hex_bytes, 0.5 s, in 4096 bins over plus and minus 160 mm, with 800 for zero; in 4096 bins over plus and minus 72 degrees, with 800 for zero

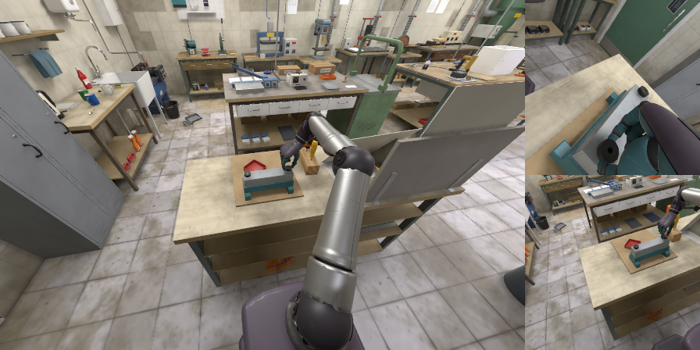R 124 557 632, 0 100 0, -91 0 -42, 16, tips 15 24 124, 15 65 126, 7 45 63, -10 42 57, -22 42 52. Base. Camera 709, 0 69 72, 100 0 0

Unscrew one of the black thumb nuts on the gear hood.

7F17FE7B18037FBBA8BC47FD7AF8068098C78018017E584A8027FF8268077E682F800800800
